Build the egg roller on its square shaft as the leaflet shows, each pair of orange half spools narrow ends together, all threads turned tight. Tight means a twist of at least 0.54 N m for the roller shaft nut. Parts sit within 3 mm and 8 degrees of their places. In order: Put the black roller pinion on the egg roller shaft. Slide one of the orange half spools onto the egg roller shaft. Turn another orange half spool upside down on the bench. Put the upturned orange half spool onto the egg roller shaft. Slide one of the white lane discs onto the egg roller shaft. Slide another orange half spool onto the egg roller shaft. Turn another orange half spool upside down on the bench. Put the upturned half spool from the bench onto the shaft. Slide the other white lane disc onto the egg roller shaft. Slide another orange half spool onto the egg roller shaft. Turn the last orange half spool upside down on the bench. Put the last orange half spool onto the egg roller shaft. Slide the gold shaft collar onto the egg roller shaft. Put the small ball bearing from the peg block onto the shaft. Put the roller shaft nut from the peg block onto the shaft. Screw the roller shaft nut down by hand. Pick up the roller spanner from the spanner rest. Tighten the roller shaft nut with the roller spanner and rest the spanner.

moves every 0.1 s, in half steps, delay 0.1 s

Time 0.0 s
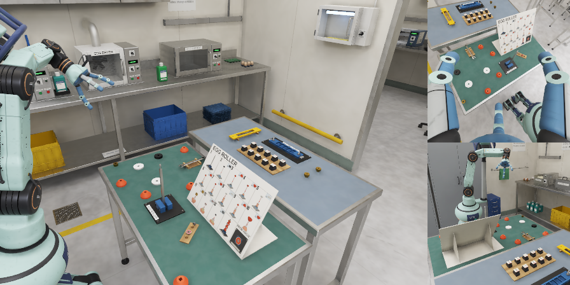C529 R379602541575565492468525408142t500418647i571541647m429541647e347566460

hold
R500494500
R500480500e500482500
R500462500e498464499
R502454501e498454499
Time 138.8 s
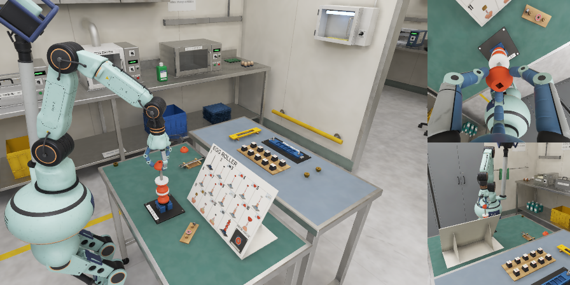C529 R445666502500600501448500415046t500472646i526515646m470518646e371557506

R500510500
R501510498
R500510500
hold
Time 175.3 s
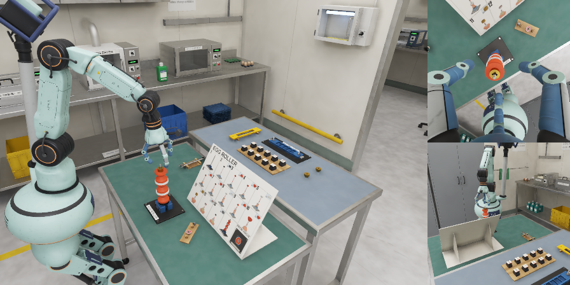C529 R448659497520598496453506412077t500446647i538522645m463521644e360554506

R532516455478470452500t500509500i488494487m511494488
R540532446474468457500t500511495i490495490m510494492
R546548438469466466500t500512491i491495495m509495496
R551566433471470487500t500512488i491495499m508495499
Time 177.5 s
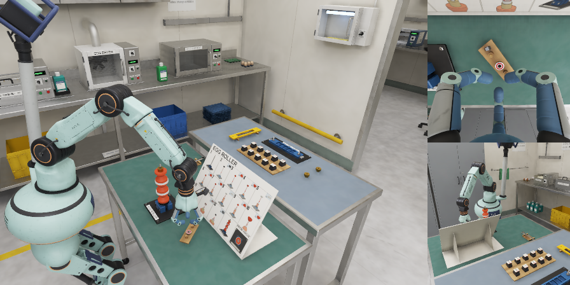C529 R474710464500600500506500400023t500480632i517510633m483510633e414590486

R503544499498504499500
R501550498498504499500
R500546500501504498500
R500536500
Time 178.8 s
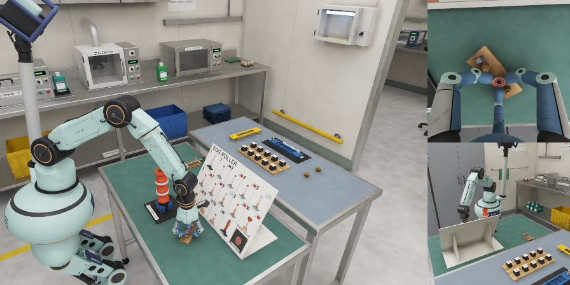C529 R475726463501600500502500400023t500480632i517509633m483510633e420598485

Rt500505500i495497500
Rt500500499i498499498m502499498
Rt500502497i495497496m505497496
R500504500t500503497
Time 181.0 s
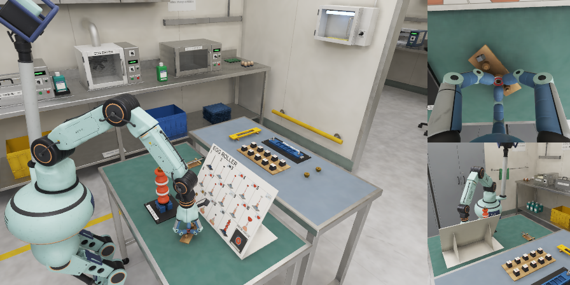C529 R475722464501600500502500400016t500483632i513508632m486507632e417594486

R474404528499516502500
R462406540500524500500
R457406546500528500500
R455406550499530502500
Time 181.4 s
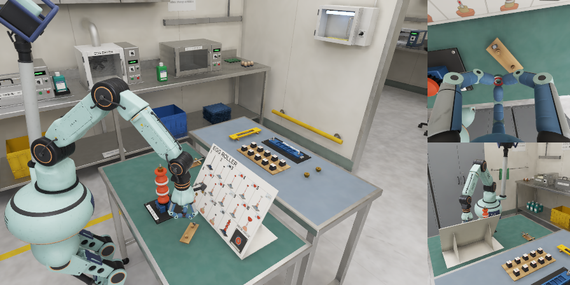C529 R469701470501600499488500401016t500483632i513508632m486507632e404578492

R454406552501530503500
R454406552502528501500
R455406550502526501500
R453406549501528503500
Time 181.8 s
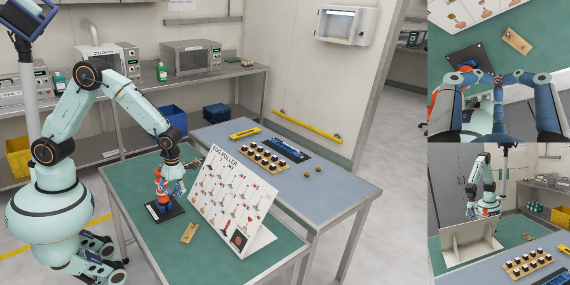C529 R459681481501600499467500405016t500483632i513508632m486507632e388565500

R452406551501528503500
R453412553501526503500
R446434559501520503500t500503498i498497498
R442460564501514503500
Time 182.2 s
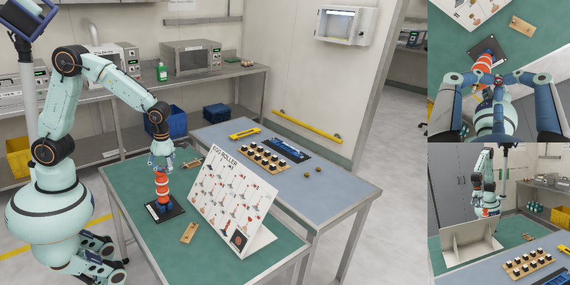C529 R449662492501600499450500414016t500483632i513508632m486507632e370557505

R453484553502508501500
R471500535
R486504516
hold
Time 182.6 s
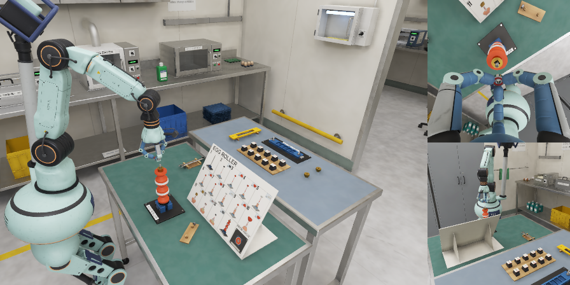C529 R440659502500600499446500416016t500483632i514507632m486507632e363554507

hold
hold
hold
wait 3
R509510500
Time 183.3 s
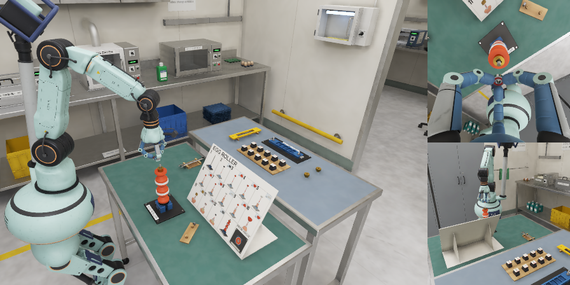C529 R440659502500600500446500416016t500483632i514507632m486507632e363554507

R518520499
R521526497
R517524497
R510514498
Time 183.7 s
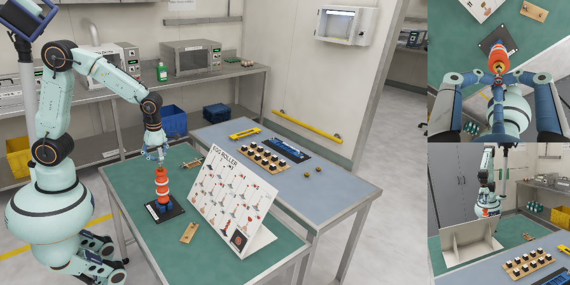C529 R443663501500600500446500416016t500483632i514507632m486507632e368556506

hold
hold
hold
R500502500
hold
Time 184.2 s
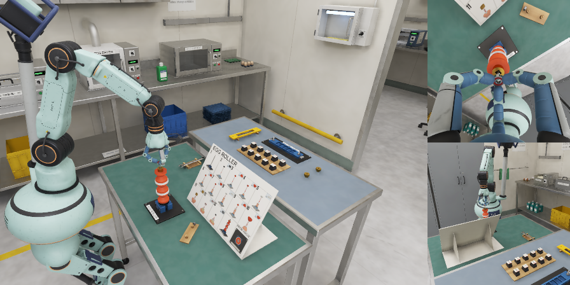C529 R444664501500600500446500416016t500483632i514507632m486507632e369556506

R500504500
R500508500
R500512500502500501500
R500512500
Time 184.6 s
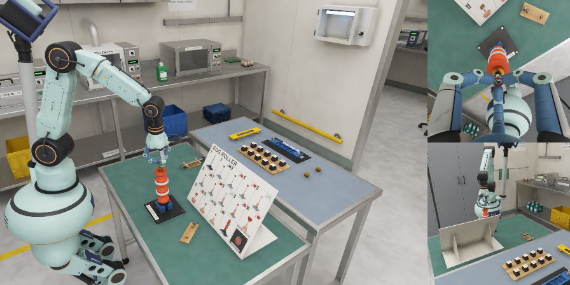C529 R444665501500600500446500416016t500483632i514507632m486507632e370557506

R500512500
R500512500
R500512500
R500510500
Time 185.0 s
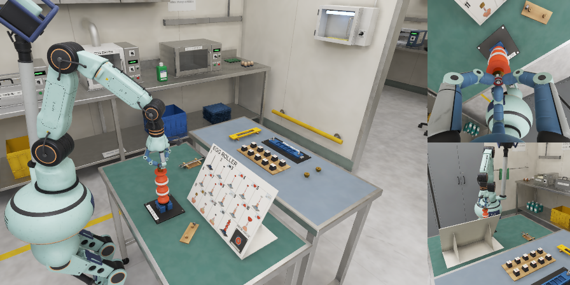C529 R444668501500600500446500416016t500483632i514507632m486507632e372557506

R497508501
hold
R500502500
Ri498498499m501499499
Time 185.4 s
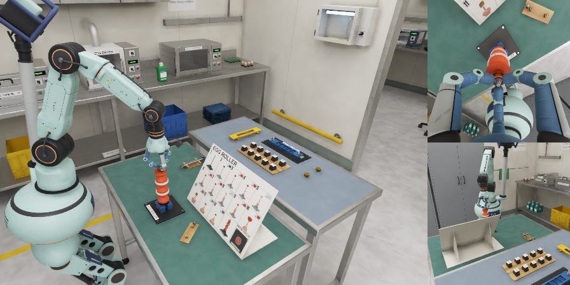C529 R444670501500600500446500416016t500483632i514507632m487507632e372557506

hold
Rt500500501i501500502m498501502
Rt500487510i510506509m489506509
Rt500466518i534520518m465520518
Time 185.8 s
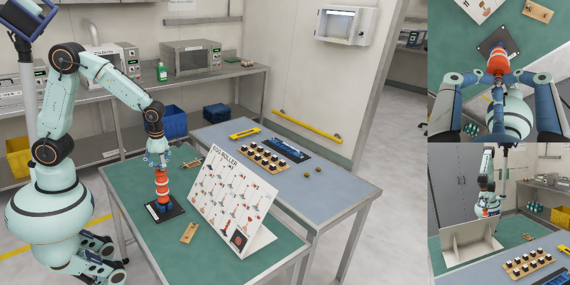C529 R444670501500600500446500416017t500483633i515507633m486508633e372557506

R500500500t500446514i550530513m450529513
Rt500454505i545527504m455527504
Rt500472498
Rt500486497
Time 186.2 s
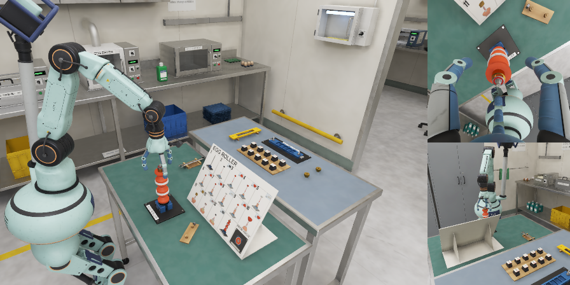C529 R444670501500600500446500416132t500428649i565537649m435537649e372557506

Rt500493498
Rt500495498i501501499
Rt500511499i490495499m510494499
Rt500513500m510494500
